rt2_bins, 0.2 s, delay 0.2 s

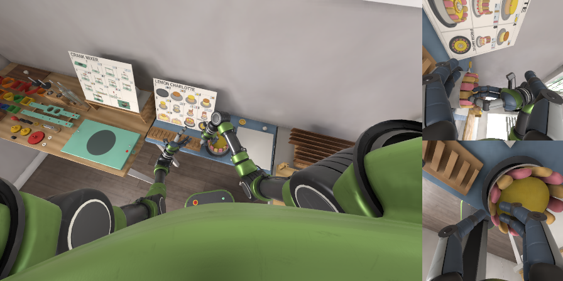R 457 -49 107, 0 -3 -100, 30 -95 3, 23, tips 0 -21 145, 12 20 146, -12 19 146. L 511 82 152, 66 -75 1, 0 1 100, 116, tips 0 67 146, 12 -66 147, -12 -65 147. Base. Camera 93 -8 933, 41 -6 -91, -14 -99 0

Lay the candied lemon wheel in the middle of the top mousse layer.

0 128 128 128 128 128 128 191 128 128 128 128 128 128 128 128 128 128 128 128 128 128 128 20 128 128 128 128 128 128 128 128 128 128 128 128
